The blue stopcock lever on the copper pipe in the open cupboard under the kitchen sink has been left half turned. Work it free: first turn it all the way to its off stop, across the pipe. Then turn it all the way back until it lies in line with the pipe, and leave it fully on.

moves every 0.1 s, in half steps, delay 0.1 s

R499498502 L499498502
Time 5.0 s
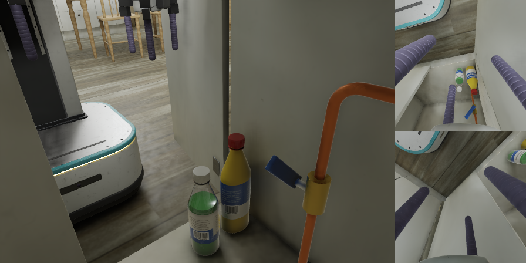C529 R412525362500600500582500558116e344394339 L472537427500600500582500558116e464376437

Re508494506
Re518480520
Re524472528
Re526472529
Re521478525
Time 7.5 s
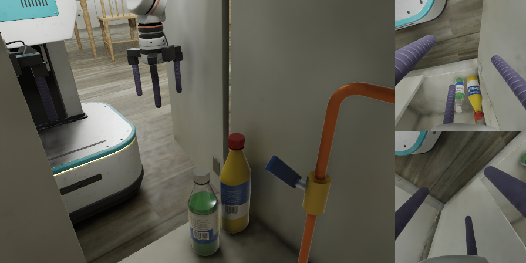C529 R412557362500600500582500558116e351417346 L472569427500600500582500558116e465406436

R500538500e500544497 L500538500e501542498
R499540502e501542498 L500538500e503542497
R499538502e501542498 L500538500e501542498
R499536502e500542500 L499538502e500540500
R500538500e500542500 L499538502e500542500
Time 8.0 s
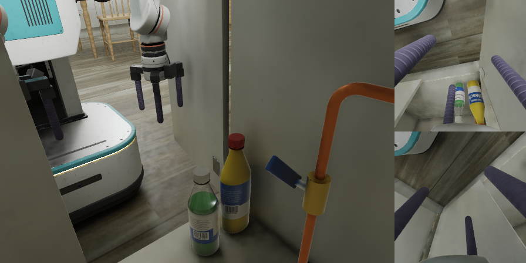C529 R412568362500600500582500558116e351428345 L472580427500600500582500558116e465418436

R500540500e501544498 L500538500e501542498
R500538500e501542498 L500538500e501542498
R499538502e501542498 L500538500e501542498
R499534502e498540499 L499534502e499538502
R499528502e493536499 L499528502e494532508
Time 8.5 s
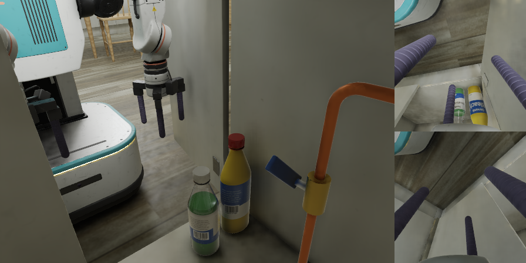C529 R412579362500600500582500558116e351439346 L472591427500600500582500558116e465429436

R500516500e494526501 L500518500e494522508
R500506500
hold
hold
hold
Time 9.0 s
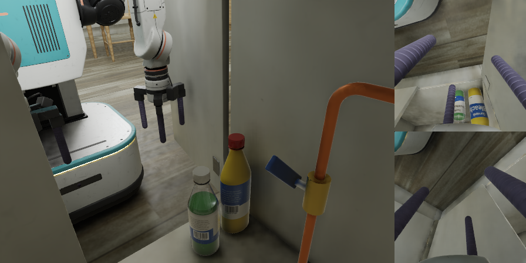C529 R412582362500600500582500558116e350444346 L472594427500600500582500558116e464433437

hold
L507494482494500495460
L519486461486500489460
L530476439480502481460
L538468422475502477474
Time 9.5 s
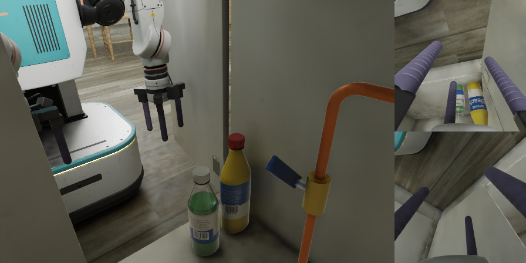C529 R412582362500600500582500558116e350445346 L475592421506600493582499558078e462432437

L543460413473502476500
L544456409472502477500
L541452409472502477500
L540450411472504474500
L540450411472504474500
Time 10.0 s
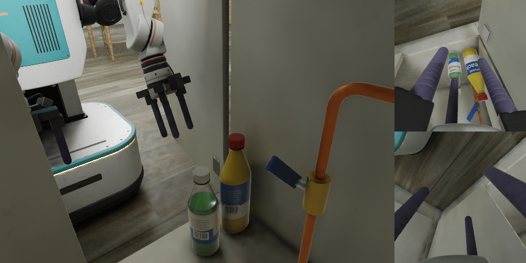C529 R412582362500600500582500558116e350445346 L487581396527591469582495557066e451429437

L540450411472502477500
L541448409472502477500
L541448412471502476500
L541450412471502476500e487520469
L541452412472502474500e515520476
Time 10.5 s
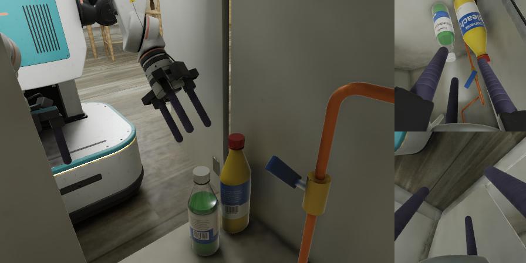C529 R412582362500600500582500558116e350445346 L498567371545571446582491557066e442430431

L543454413473502476500e533524478
L546456413472502477500e544530474
L547462412471502476500e536540462
L550468411473502476500e537548458
L550476411477502478500e546554460
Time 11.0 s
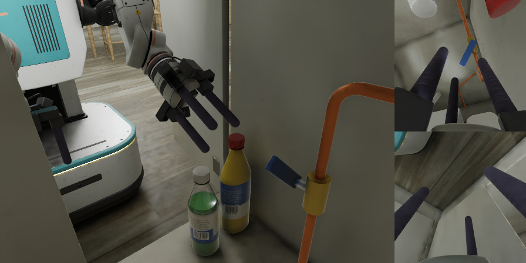C529 R412582362500600500582500558116e350445346 L511556346557544430581487558066e449437424

L551484415478502482500e540556458
L549494424483502486500e529556459
L545500433489500491500
L539506446
L533510460
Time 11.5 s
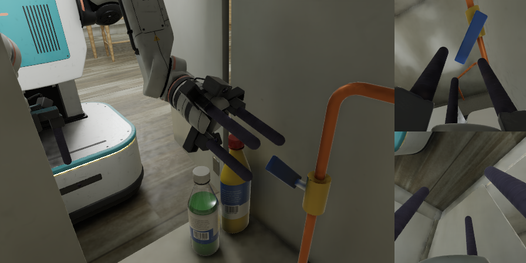C529 R412582362500600500582500558116e350445346 L524553324561525425579486559066e458450414

L524510473
L514508483
L506502492
hold
hold
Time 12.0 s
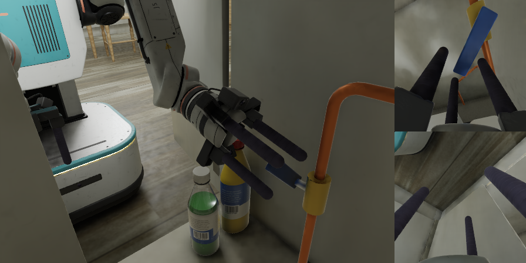C529 R412582362500600500582500558116e350445346 L529555318561525425579486559066e461456411

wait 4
L499496502
hold
hold
hold
L497498503500500497460
L499500504500500497460
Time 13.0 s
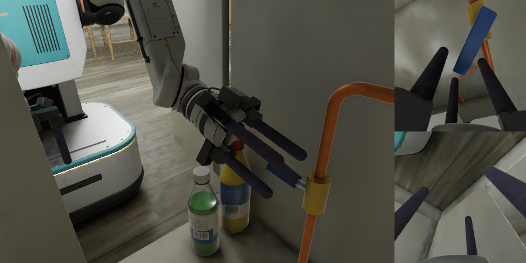C529 R412582362500600500582500558116e350445346 L529555319561525425579486559066e461456412

L499500504500500500460
L499500502500502500460
L493504496505506497482
L488514493512510495500
L480524489520516491500
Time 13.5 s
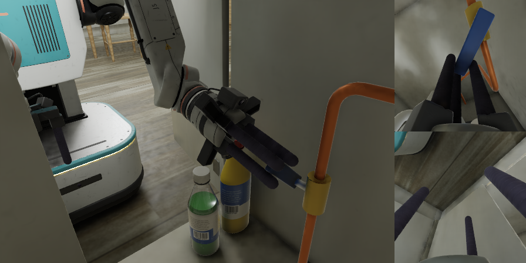C529 R412582362500600500582500558116e350445346 L529555319560525424580482558031e461456411

L474536484525520489500
L471546481527524489500
L471552481529526493500
L476550485529524496500
L480550489528524497500
